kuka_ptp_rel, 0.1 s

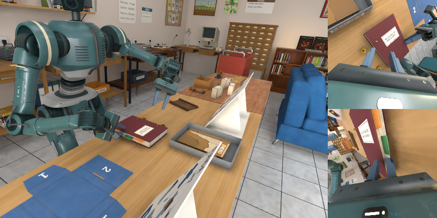R joints 5 22 -13 109 -105 85 25, 371 -80 41, 0 82 -57, 0 -57 -82, 20. L joints 57 46 -61 105 -91 72 6, 451 101 127, 3 -55 -83, -71 -60 37, 40. Torso joints 399. Base. Camera 896 -668 493, -44 81 -40, 86 50 8

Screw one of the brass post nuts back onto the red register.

R: PTP_REL {A1 0.19, A2 0.25, A3 0.24, A4 0.54, A5 0.32, A6 0.37, A7 0.59}
L: PTP_REL {A1 0.12, A2 0.54, A3 -0.97, A4 3.19, A5 -2.69, A6 1.64, A7 14.16}
